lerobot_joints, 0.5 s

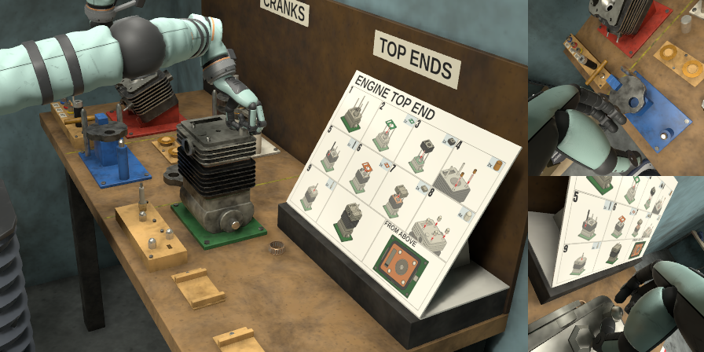R joints 105 27 -94 61 118 -121 162, 617 -110 992, 0 -1 -100, 38 -92 1, 12, tips 14 22 91, 14 57 92, 6 37 62. L joints 119 73 -104 112 -107 104 -67, 455 230 1047, -1 -42 -91, 0 -91 42, 32, tips 13 -16 105, 20 -61 105, 5 -62 105. Torso joints 239. Base. Camera 96 -1165 1477, 42 79 -44, 89 -46 2
{"right_j1.pos": 105.4, "right_j2.pos": 26.9, "right_j3.pos": -93.7, "right_j4.pos": 60.8, "right_j5.pos": 118.0, "right_j6.pos": -121.1, "right_j7.pos": 162.2, "right_grip.pos": 15, "right_thumb_x.pos": 14.4, "right_thumb_y.pos": 21.8, "right_thumb_z.pos": 90.5, "right_index_x.pos": 14.2, "right_index_y.pos": 57.0, "right_index_z.pos": 91.6, "right_middle_x.pos": 5.5, "right_middle_y.pos": 36.6, "right_middle_z.pos": 62.1, "left_j1.pos": 119.1, "left_j2.pos": 73.4, "left_j3.pos": -103.6, "left_j4.pos": 111.8, "left_j5.pos": -106.7, "left_j6.pos": 104.0, "left_j7.pos": -66.9, "left_grip.pos": 40, "left_thumb_x.pos": 12.8, "left_thumb_y.pos": -16.4, "left_thumb_z.pos": 104.9, "left_index_x.pos": 20.3, "left_index_y.pos": -61.2, "left_index_z.pos": 105.4, "left_middle_x.pos": 5.1, "left_middle_y.pos": -61.8, "left_middle_z.pos": 105.3, "t1.pos": 239.5, "forward.pos": 0.0, "left.pos": 0.0, "turn_left.pos": 0.0}

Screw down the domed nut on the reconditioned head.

{"right_j1.pos": 101.0, "right_j2.pos": 37.0, "right_j3.pos": -87.1, "right_j4.pos": 78.0, "right_j5.pos": 100.3, "right_j6.pos": -108.8, "right_j7.pos": 141.4, "right_grip.pos": 16, "right_thumb_x.pos": 14.2, "right_thumb_y.pos": 22.1, "right_thumb_z.pos": 90.5, "right_index_x.pos": 14.1, "right_index_y.pos": 57.3, "right_index_z.pos": 91.3, "right_middle_x.pos": 5.5, "right_middle_y.pos": 36.6, "right_middle_z.pos": 61.5, "left_j1.pos": 119.1, "left_j2.pos": 73.3, "left_j3.pos": -103.6, "left_j4.pos": 111.8, "left_j5.pos": -106.7, "left_j6.pos": 104.1, "left_j7.pos": -66.8, "left_grip.pos": 40, "left_thumb_x.pos": 12.4, "left_thumb_y.pos": -16.1, "left_thumb_z.pos": 104.9, "left_index_x.pos": 20.5, "left_index_y.pos": -61.4, "left_index_z.pos": 105.8, "left_middle_x.pos": 5.0, "left_middle_y.pos": -62.1, "left_middle_z.pos": 105.2, "t1.pos": 239.5, "forward.pos": 0.0, "left.pos": 0.0, "turn_left.pos": 0.0}
